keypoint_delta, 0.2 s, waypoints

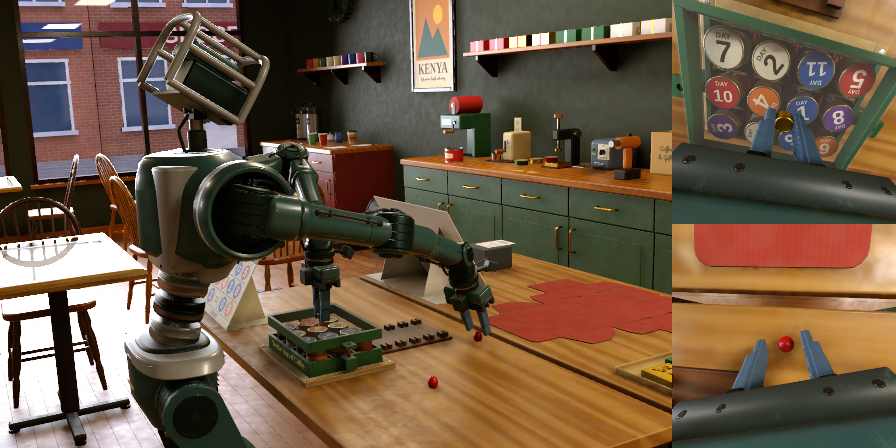R 318 587 1769, 27 93 26, 67 2 -75, 41. L -54 512 1683, -1 100 0, 45 0 -89, 21. Base. Camera 621, -1 18 98, 100 4 0

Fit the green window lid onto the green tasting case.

R501518498498500500498500500 L498514500491500518509500482 B499500500
